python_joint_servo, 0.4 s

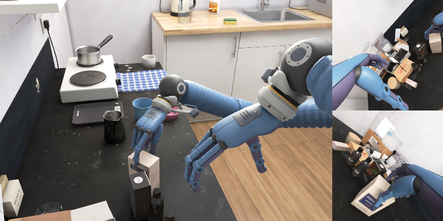R joints 52 49 -21 97 82 -67 -22, 824 -378 897, 25 25 -94, 66 66 35, 47, tips 15 -2 142, 15 85 142, 6 34 80, -9 31 71. L joints 122 21 -91 103 -103 87 -98, 701 -92 1084, 0 0 -100, -100 0 0, 116, tips 15 27 139, 23 -111 142, 6 -111 142, -11 -111 137. Torso joints 233. Camera 896 261 1455, -17 -84 -52, -98 20 1
right.servo_j([0.916, 0.856, -0.358, 1.694, 1.438, -1.167, -0.380])
right.gripper.move(0.047)
right.move_thumb(0.015, -0.002, 0.142)
right.move_index(0.015, 0.085, 0.142)
right.move_middle(0.006, 0.034, 0.080)
right.move_ring(-0.009, 0.031, 0.071)
left.servo_j([2.136, 0.358, -1.585, 1.790, -1.806, 1.525, -1.702])
left.gripper.move(0.116)
left.move_thumb(0.015, 0.027, 0.139)
left.move_index(0.023, -0.111, 0.142)
left.move_middle(0.006, -0.111, 0.142)
left.move_ring(-0.011, -0.111, 0.137)
torso.move(0.233)

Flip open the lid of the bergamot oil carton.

right.servo_j([0.917, 0.855, -0.359, 1.693, 1.438, -1.167, -0.380])
right.gripper.move(0.037)
right.move_thumb(0.015, 0.005, 0.144)
right.move_index(0.015, 0.078, 0.142)
right.move_middle(0.007, 0.034, 0.081)
right.move_ring(-0.009, 0.032, 0.071)
